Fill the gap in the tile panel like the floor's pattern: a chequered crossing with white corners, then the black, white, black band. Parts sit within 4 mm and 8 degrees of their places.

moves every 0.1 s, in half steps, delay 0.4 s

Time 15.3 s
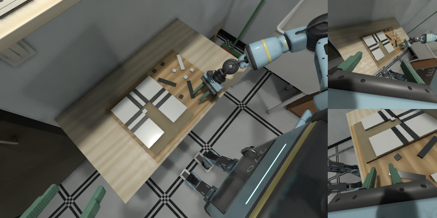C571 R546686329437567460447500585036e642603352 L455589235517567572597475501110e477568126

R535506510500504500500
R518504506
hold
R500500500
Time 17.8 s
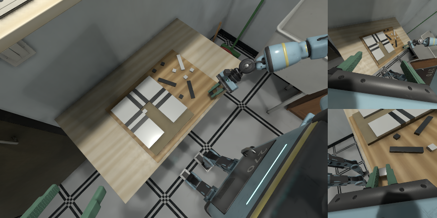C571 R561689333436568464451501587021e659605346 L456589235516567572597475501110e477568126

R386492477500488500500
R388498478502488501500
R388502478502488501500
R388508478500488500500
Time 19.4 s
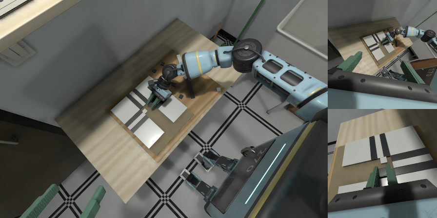C571 R480690317450568446427501568021e577618341 L455589235516567572597475501110e477568126

R500500500
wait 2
R491504488
R482510478
R484516482
R491516493
R496516499
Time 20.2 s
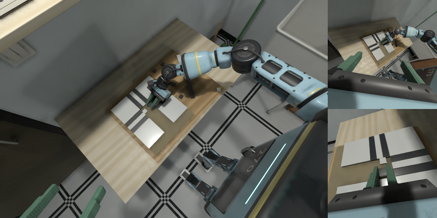C571 R480690317450568446427500568021e576618341 L455589235517567572597475501110e477568126

R496514502
R494510501
R494504501
R496502499
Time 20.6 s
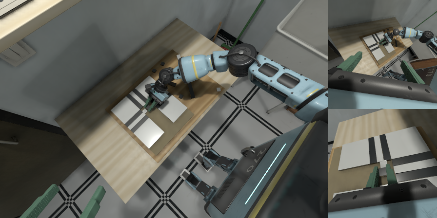C571 R477693314450568446427500568021e573620338 L455589235517567572597475501110e477568126

R499502502500500500510
R499500502498500499506
hold
hold
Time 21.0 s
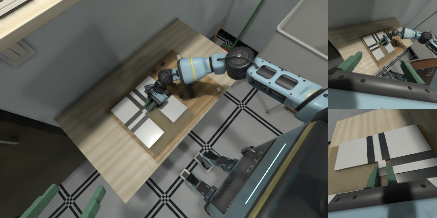C571 R476695314450568446427500568021e572622336 L455589235517567572597475501110e477568126

R501498498
R503484500
R510470503502502501509
R540470514502510501500
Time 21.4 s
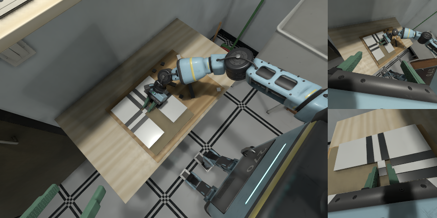C571 R476695314451568446427501568027e571622336 L455589235517567572597475501110e477568126

R574480522500516500500
R596482529500520500500
R605482531500520500500e603446550
R611482530500522500500e605446541
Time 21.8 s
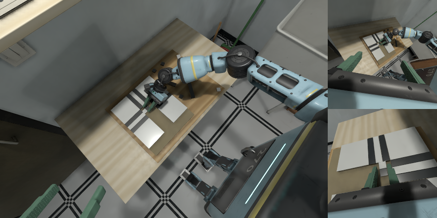C571 R477692314450568446427501569032e573620338 L455589235517567572597475501110e477568126

R611484530498522499500e606450529
R613490530498522499500e606458519
R612492532500522500500e607464512
R615500531500522500500e606472504
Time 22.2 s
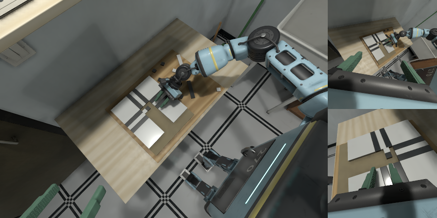C571 R498687321442568456439500580036e599606353 L456589235517567572597475501110e477568126

R614502533499522502500e608478495
R611502533499522502500e611484485
R614510533498522499500e611494478
R613512534498522499500e617502467
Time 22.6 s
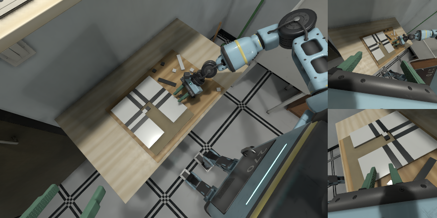C571 R520684327435568465452500588036e616600356 L455589235517567572597475501110e477568126

R614516533500524500500e622518453
R607514532500522500500e625528440
R603520527498520499500e614536432
R587516525500518500500e589524438
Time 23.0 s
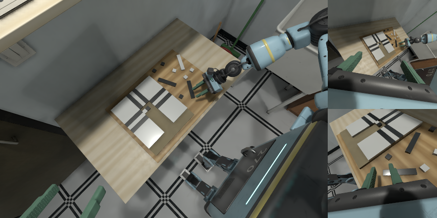C571 R544685335430567476468500595036e640596353 L455589235516567572597475501110e477568126

R570510521500516500500e564512451
R549508515500510500500e539504469
R531508509498506499500e521498483
R514504505
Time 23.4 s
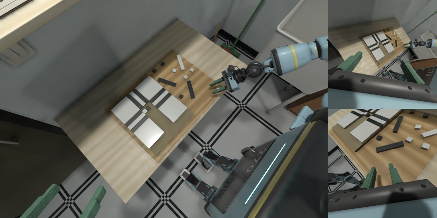C571 R568688341427567488484501599036e667602341 L455589235517567572597475501110e477568126

R505500504
hold
hold
hold
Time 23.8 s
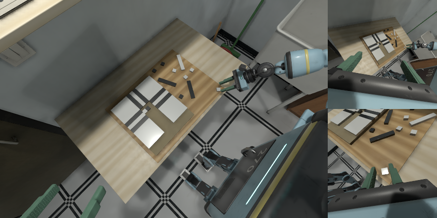C571 R579690345426567494493501600036e676603333 L455589235517567572597475501110e477568126

R492514501
R484528501502500501500
R484532501
R490528500
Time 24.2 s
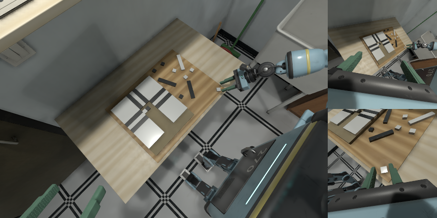C571 R580690345426567494493502600036e677603333 L455589235517567572597475501110e477568126

R493522499
R496512499500500500478
hold
R500500500
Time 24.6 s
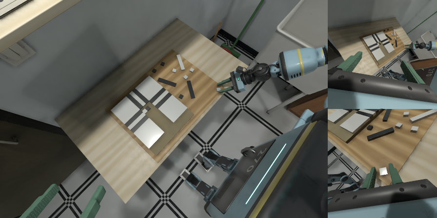C571 R577696345426567495493501600036e670604338 L455589235517567572597475501110e477568126

hold
hold
R500492500500500500492
R500480500
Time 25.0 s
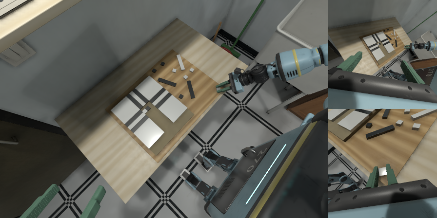C571 R577698345426567494493501600021e669604339 L455589235516567572597475501110e477568126

R496474499
R478472493500494500500
R457472487501490498500e483496512
R439472481500486497500e466502524
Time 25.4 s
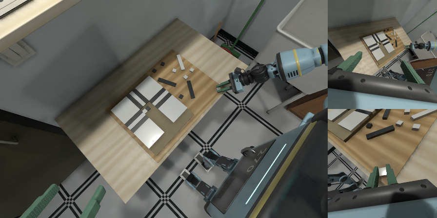C571 R577696345426567495493501600021e669604339 L455589235517567572597475501110e477568126

R415474472498480499500e442506539
R395474469500474500500e422510548
R387478466500474500500e406512549
R387482466500474500500
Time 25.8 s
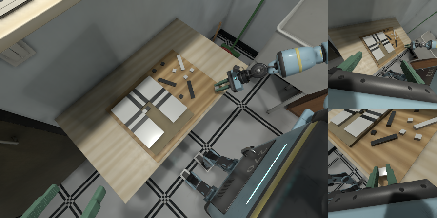C571 R571691343427567491488500599021e669603339 L455589235516567572597475501110e477568126

R387486466502474501500
R389494464500472500500
R389498464500472500500
R389502464500474500500
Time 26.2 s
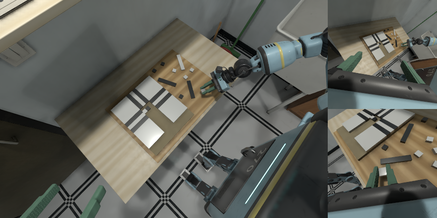C571 R548686336430567477470501595021e653605348 L455589235517567572597475501110e477568126

R389508464500474500500
R392510466500474500500
R398512469502476501500
R405514472502478501500
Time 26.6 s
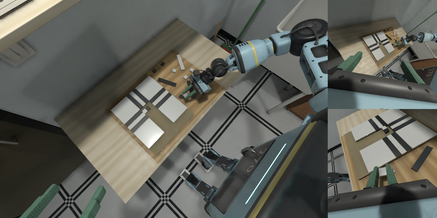C571 R524685328436567463451501587021e629609354 L455589235516567572597475501110e477568126

R418514475500482500500
R438510479500486500500
R457506487502490501500
R475504493502494501500
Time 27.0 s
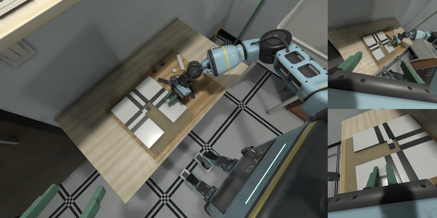C571 R499688320445568451434501575021e599620350 L455589235516567572597475501110e477568126

R490504497
R496502499
R499500502500500500500
hold
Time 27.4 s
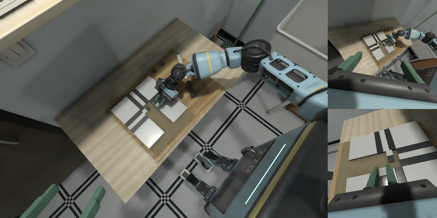C571 R489689317449568447428500569021e589623346 L455589235516567572597475501110e477568126

hold
R500500500
hold
hold
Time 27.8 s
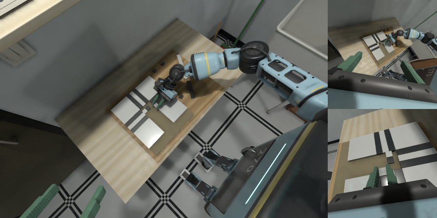C571 R488690316450568446427500569021e587624345 L455589235517567572597475501110e477568126

R488504486e484496495
R480510477
R485516481
R495518494
R500516503
R501514506
R499510504
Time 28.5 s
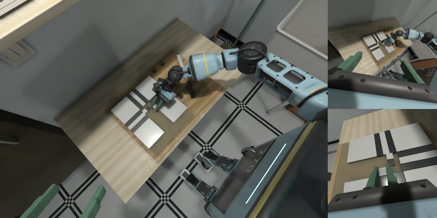C571 R486691314450568446427500569021e584623344 L455589235516567572597475501110e477568126

R495506506
R489502511
R483500515
R482500516
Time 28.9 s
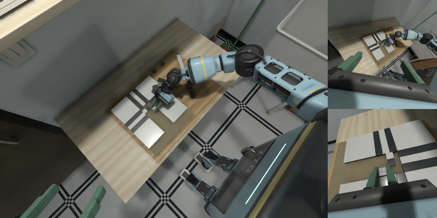C571 R485694314450568446427500569021e583626342 L455589235516567572597475501110e477568126

R484500518
R487500513
R492500507
hold
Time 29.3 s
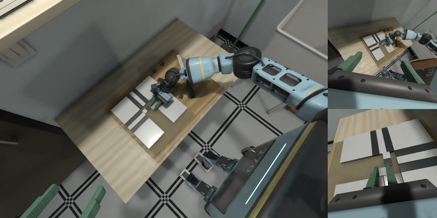C571 R483695316450568446427500569021e581627341 L455589235516567572597475501110e477568126

R499500502500500500510
R499500502500500500506
hold
hold
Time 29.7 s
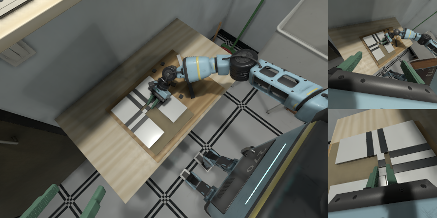C571 R480695318450568446427500569021e578628338 L455589235517567572597475501110e477568126

R502496501
R502482504
R505468514500506500509
R511466544499522502500
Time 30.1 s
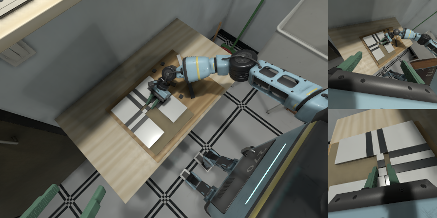C571 R480695319450568446427500569027e578628338 L455589235517567572597475501110e477568126

R520474579499540502500
R526476604499552502500
R528474613499556502500
R530482617499558502500e551458529
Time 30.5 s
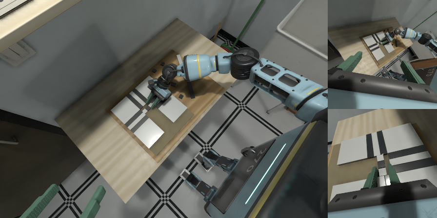C571 R480691320449568447428500570036e580625340 L455589235517567572597475501110e477568126

R529492616499558504500e537456521
R529502616499558504500
R530510615500558503500
R528516611499556502500
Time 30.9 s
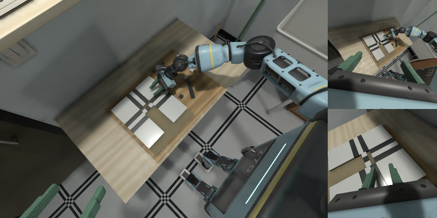C571 R485686340433567468457500590036e592619348 L455589235517567572597475501110e477568126

R525516605499554502500
R523516594500548503500
R520514579502538501500
R514512557502528501500e470494489
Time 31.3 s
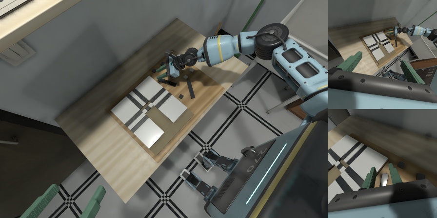C571 R491686365424565499499500600036e597609352 L455589235517567572597475501110e477568126

R509508537502518501500e484502495
R505506516500510500500e492502497
R499500504
hold
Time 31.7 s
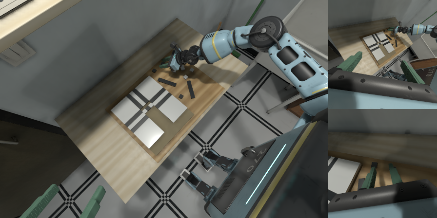C571 R497690385427564525533501594036e588601349 L455589235516567572597475501110e477568126

hold
hold
hold
R499516502500500497500
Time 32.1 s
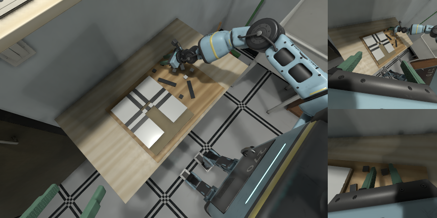C571 R498690391429563532542501591036e586601349 L455589235516567572597475501110e477568126

R498532503
R495538504
R492530507
R494520505
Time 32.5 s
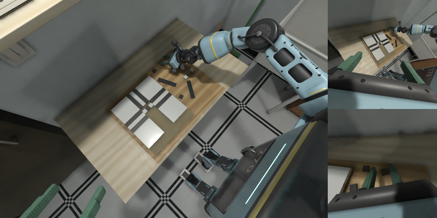C571 R498691390429563532542501591036e586601349 L455589235517567572597475501110e477568126

R497510500500500500478
R498502499
hold
R500502500
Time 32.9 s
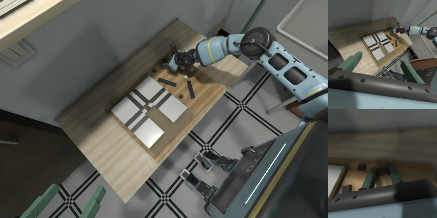C571 R496698391430564532542500591036e585609347 L455589235516567572597475501110e477568126

R500500500
R498484499500498500492
R499468492500496500500
R493458467500484500500
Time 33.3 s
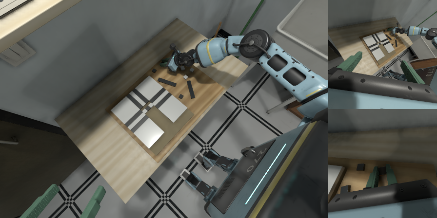C571 R496699391430564532542500591021e585611347 L455589235517567572597475501110e477568126

R487462432500472500500
R484466404500460500500
R479470387500452500500
R478476379500448500500
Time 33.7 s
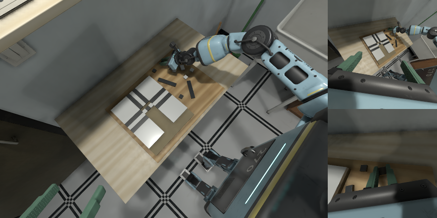C571 R496694390429564530539500592021e585607348 L455589235517567572597475501110e477568126

R477482376500446500500
R479488377499446502500
R479496377499446502500
R481504378500446500500
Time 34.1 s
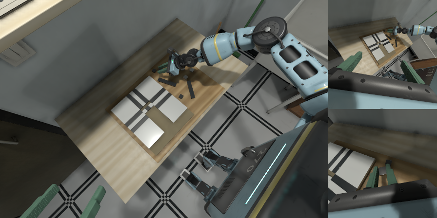C571 R492687368424564507510500600021e592603351 L455589235517567572597475501110e477568126

R479508377500446500500
R480514383499450502500
R482516392499454502500
R486514411500462500500
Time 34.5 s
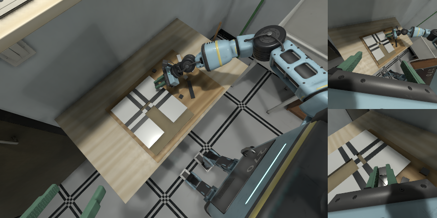C571 R488685342427564477470500595021e596612351 L455589235517567572597475501110e477568126

R488512427500470500500
R491510450500478500500
R495506468500486500500
R498502486500494500500
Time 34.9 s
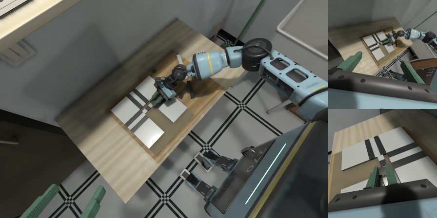C571 R484688318439563452438500578021e589622346 L455589235517567572597475501110e477568126

R499502494
hold
hold
R500500500
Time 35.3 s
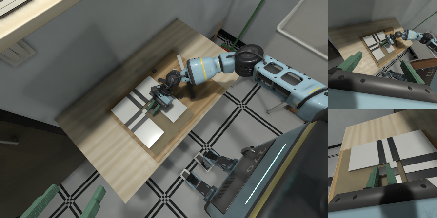C571 R482689308447563444427500568021e583625342 L455589235516567572597475501110e477568126

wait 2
R492504491
R484510482
R486516482
R493518492
R497516498
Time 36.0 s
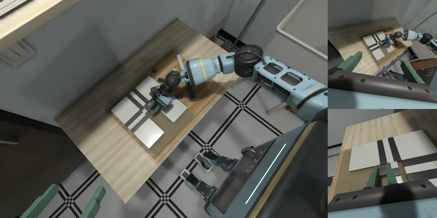C571 R482690308447563444427500569021e583625342 L455589235517567572597475501110e477568126

R497514500
R491510505
R485504509
R485500509
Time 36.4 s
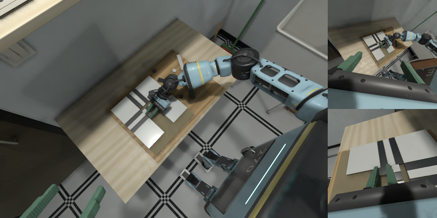C571 R480693304447563444427500569021e580627339 L455589235517567572597475501110e477568126

R492500507
R495502504
R498500503500500500510
R500500500500498500506
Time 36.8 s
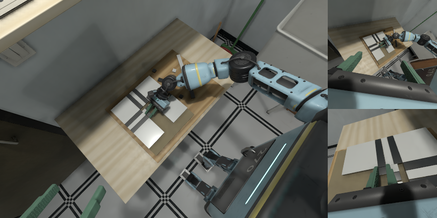C571 R477695306447563444427500569021e577629337 L455589235517567572597475501110e477568126

R500496500
R502484501500502500500
R505470509500506500509e512472520
R520470533500516500500e534464534
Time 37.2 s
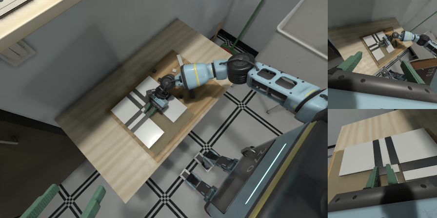C571 R477695306447563443427500568029e576630336 L455589235516567572597475501110e477568126

R535474563500528500500
R548478585500540500500
R553476597500546500500
R558480601500548500500
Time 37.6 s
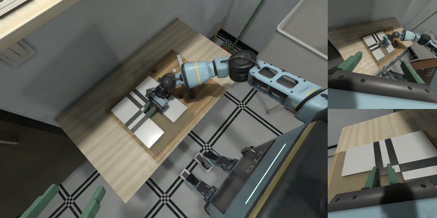C571 R477690308446563445429500570036e580625341 L455589235517567572597475501110e477568126

R558486601501548498500
R557496603501550498500
R556502604500550500500
R559510604498550499500
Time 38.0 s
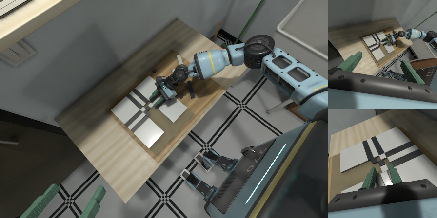C571 R488686327432564464454500589036e596614351 L455589235517567572597475501110e477568126

R559514604498548499500e491438498
R555516599500546500500e500468500
R551522591501544498500e509492502
R542518576501536498500e513504503
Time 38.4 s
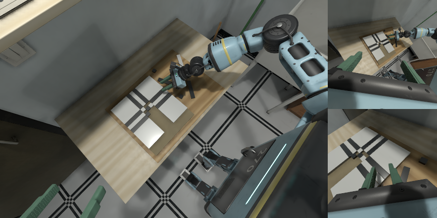C571 R500685349424564491489500599036e600597353 L455589235517567572597475501110e477568126

R535516560500528500500e513508503
R526514541500520500500e509508502
R516508528500514500500e504506501
R505502514e503504500
